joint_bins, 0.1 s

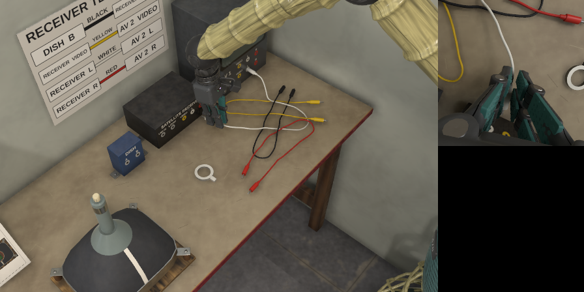R joints 137 -1 -11 95 11 -51 -1, 767 -308 72, -13 3 -99, 25 97 0, 10. Torso joints 440. Base. Camera 465 620 1119, 20 -61 -77, -96 -27 -3

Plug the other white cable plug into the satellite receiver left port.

125 129 127 124 131 126 134 0 128 128 128 128
